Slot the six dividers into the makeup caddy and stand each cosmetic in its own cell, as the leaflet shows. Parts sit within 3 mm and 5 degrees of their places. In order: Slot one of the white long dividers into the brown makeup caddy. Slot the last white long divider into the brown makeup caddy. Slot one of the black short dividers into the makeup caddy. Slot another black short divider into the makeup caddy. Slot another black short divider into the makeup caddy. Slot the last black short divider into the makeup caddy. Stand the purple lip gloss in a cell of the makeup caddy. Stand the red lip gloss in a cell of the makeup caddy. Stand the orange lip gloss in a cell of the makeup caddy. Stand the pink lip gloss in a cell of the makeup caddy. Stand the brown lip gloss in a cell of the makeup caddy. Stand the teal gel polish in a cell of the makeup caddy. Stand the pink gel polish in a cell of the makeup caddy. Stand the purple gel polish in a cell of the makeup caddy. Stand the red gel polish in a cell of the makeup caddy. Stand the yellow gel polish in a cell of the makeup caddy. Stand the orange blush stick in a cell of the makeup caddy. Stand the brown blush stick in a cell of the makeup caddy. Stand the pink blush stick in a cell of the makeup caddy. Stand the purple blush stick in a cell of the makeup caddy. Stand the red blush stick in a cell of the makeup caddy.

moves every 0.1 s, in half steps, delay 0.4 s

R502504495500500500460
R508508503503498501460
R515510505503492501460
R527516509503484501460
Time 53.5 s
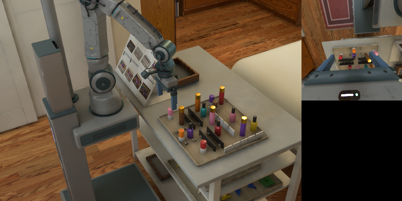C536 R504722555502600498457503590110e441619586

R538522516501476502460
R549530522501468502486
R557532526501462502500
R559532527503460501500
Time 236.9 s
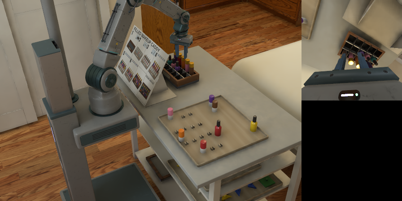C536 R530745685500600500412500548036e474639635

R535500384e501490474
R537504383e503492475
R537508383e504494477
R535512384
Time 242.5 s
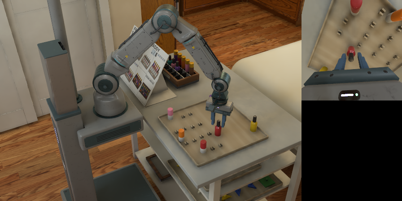C536 R562771572500600500410500544036e502646589

hold
hold
hold
R497490497
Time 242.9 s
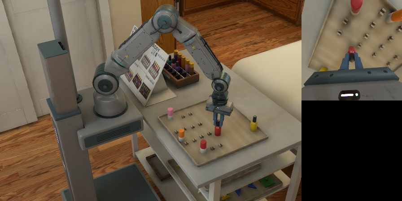C536 R562771572500600500410500544016e502646589

R497474499
R496446506
R493428520
R484432549
R476448578
R470468597
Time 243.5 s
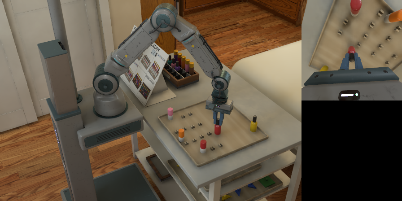C536 R562767572500600500410500544015e501645589

R467480605
R466486607
R468488608
R467488609
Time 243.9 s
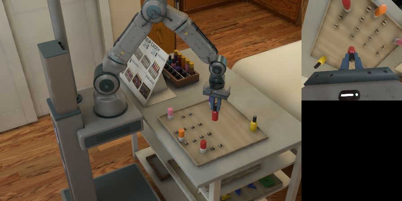C536 R559755584500600500410500545015e491637594

R467488609
R467486609e494510558
R468486608
R468486608
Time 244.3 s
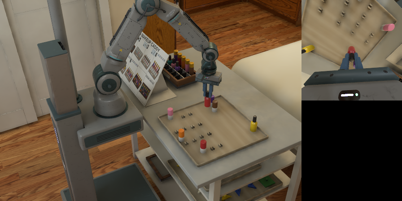C536 R553752606500600500410500545015e484633603

R468486608500502500500
R468486606
R470488606
R471488605
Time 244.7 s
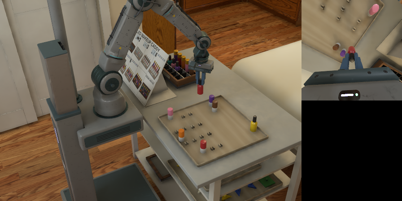C536 R547749629500600500411500545015e478632612

R473488604
R475488604
R478490600
R482492599
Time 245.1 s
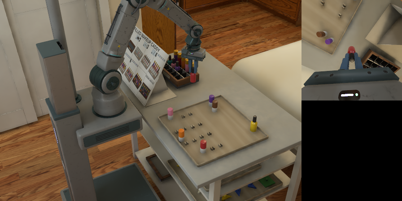C536 R540745652500600499411501545015e474632620

R487492595
R484490587
R476490578
R479494553e483524551
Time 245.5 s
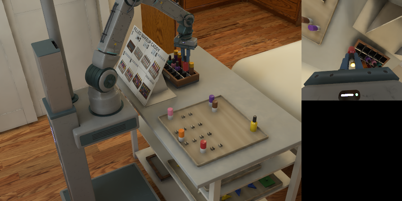C536 R532742676501600499411501545015e474635628

R490496530
R499498509
hold
hold
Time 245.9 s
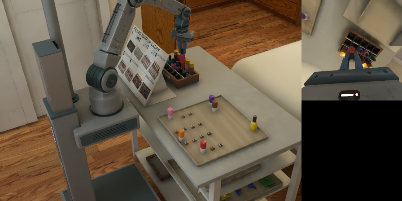C536 R530740693500600499411500546015e473639636

hold
R502502495
R504502494
R506502493
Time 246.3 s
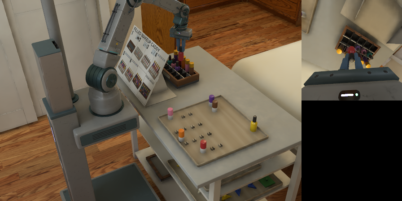C536 R529740696500600500411500545015e472640638

hold
hold
R501502497
hold
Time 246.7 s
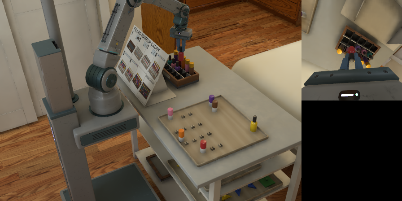C536 R529740695500600500411500545015e472640638

hold
R501502497
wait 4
R499502498
hold
R499500498
hold
hold
R501504497
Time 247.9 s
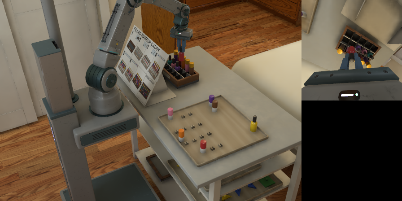C536 R529740695500600500411500545015e473640638

R501512497
R501524497
R499546498
R499564498
